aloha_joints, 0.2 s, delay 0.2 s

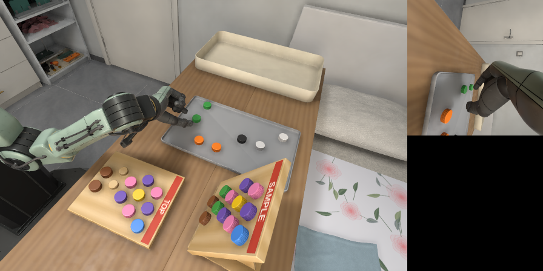R joints -20 14 111 49 -89 -111, 541 348 73, 60 48 -64, -63 77 -2, 23, tips 19 27 149, 20 86 150, 8 52 89, -14 49 80. Torso joints 492. Base. Camera 768 -104 574, -21 61 -76, 92 39 5
[-0.356, 0.251, 1.936, 0.860, -1.561, -1.934, 0.20, 0.019, 0.027, 0.149, 0.020, 0.086, 0.150, 0.008, 0.052, 0.089, -0.014, 0.049, 0.080, 0.492, 0.000, 0.000, 0.000]

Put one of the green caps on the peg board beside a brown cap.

[-0.505, 0.381, 1.683, 0.846, -1.432, -1.955, 0.21, 0.019, 0.027, 0.149, 0.020, 0.086, 0.150, 0.008, 0.052, 0.089, -0.013, 0.049, 0.080, 0.492, 0.000, 0.000, 0.000]
